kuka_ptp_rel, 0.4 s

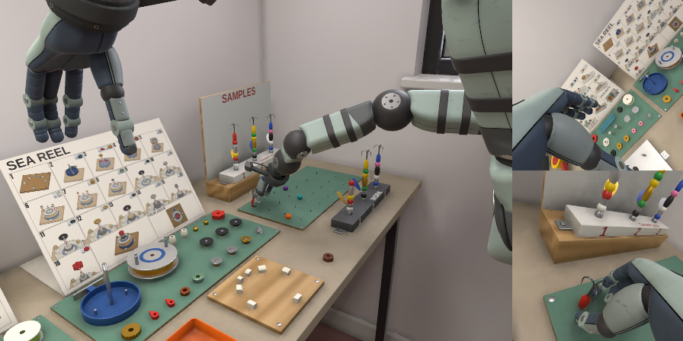R joints 94 -5 39 41 50 4 33, 718 -122 807, 35 24 -91, 57 -82 0, 15, tips 13 20 104, 12 59 105, 5 36 62, -8 34 55. L joints 162 16 -65 68 -70 -44 6, 435 504 1198, -1 0 -100, -100 0 1, 81, tips 13 10 103, 18 -89 104, 3 -89 105, -11 -90 102. Torso joints 669. Base. Camera 107 697 1294, 56 -75 -36, -81 -59 -3

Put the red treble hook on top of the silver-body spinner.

R: PTP_REL {A1 -1.77, A2 -1.34, A3 -0.72, A4 -3.98, A5 -0.63, A6 -1.55, A7 -1.02}
R: GRIP(15.4)
L: PTP_REL {A1 -0.03, A2 0.05, A3 0.05, A4 -0.08, A5 0.02, A6 -0.03, A7 0.03}
